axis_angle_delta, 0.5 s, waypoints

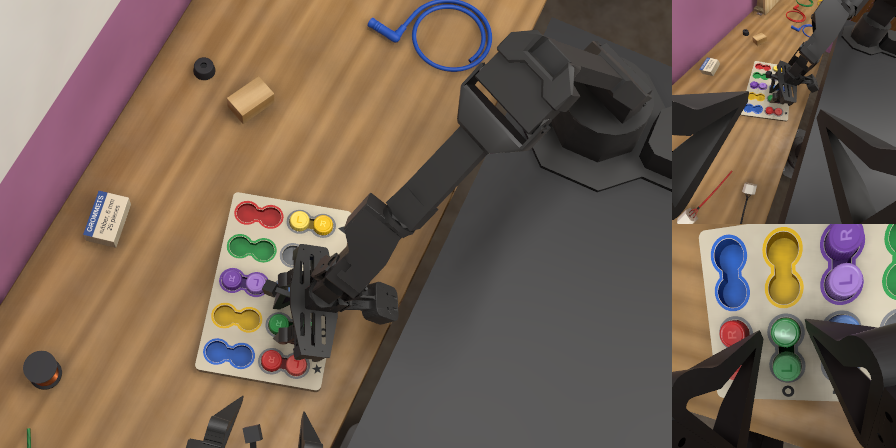R 333 -29 770, 35 18 -92, 45 -89 0, 41. L 256 146 1045, 23 -78 -58, -97 -22 -9, 66. Camera 117 366 2234, 13 -35 -93, -90 -43 3

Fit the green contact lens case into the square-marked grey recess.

right position: 0.0 -0.1 -0.5; rotation: -0.86 0.42 0.28 0.2; gripper: 3.5
left position: 0.0 0.0 0.0; rotation: -0.08 0.77 0.64 0.1
